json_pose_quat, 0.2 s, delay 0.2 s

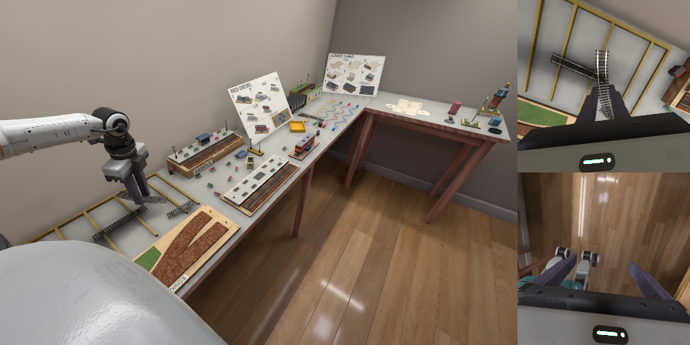R 345 -274 376, 0 0 -100, 0 -100 0, 128. L 293 637 68, -3 5 -100, 86 51 0, 28. Base. Head 37 39. Camera 138 52 553, 62 47 -63, 60 -80 0
{"right": {"position": [0.345, -0.274, 0.376], "rotation": [0.000, 1.000, 0.000, 0.000], "gripper": 0.128}, "left": {"position": [0.293, 0.637, 0.068], "rotation": [0.025, -0.493, -0.869, -0.016], "gripper": 0.028}, "base": [0.000, 0.000, 0.000], "head": [0.649, 0.680]}

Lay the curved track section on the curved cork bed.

{"right": {"position": [0.345, -0.274, 0.377]}, "left": {"position": [0.298, 0.575, 0.068], "rotation": [0.013, -0.733, -0.680, -0.014], "gripper": 0.022}, "head": [0.648, 0.679]}
